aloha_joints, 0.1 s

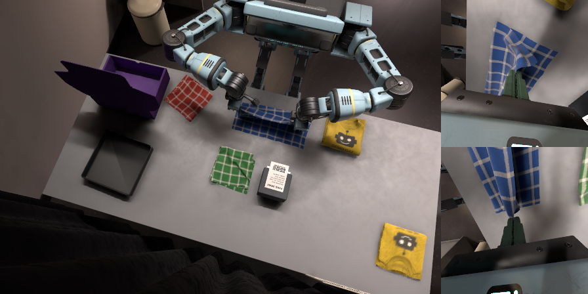R joints 136 36 -91 110 -76 94 -16, 464 -138 903, -6 0 -100, 100 1 -6, 1. L joints 141 36 -100 108 111 -84 -13, 464 129 883, -12 -7 -99, 98 12 -13, 2. Torso joints 296. Base. Camera 1026 4 2142, -28 -12 -95, -28 96 -4
[2.452, 0.624, -1.751, 1.881, 1.931, -1.469, -0.226, 0.02, 2.374, 0.631, -1.580, 1.915, -1.320, 1.637, -0.286, 0.01, 0.296, 0.000, 0.000, 0.000]

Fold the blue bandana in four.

[2.491, 0.644, -1.759, 1.991, 1.864, -1.441, -0.198, 0.02, 2.392, 0.657, -1.570, 2.005, -1.338, 1.624, -0.223, 0.00, 0.296, 0.000, 0.000, 0.000]
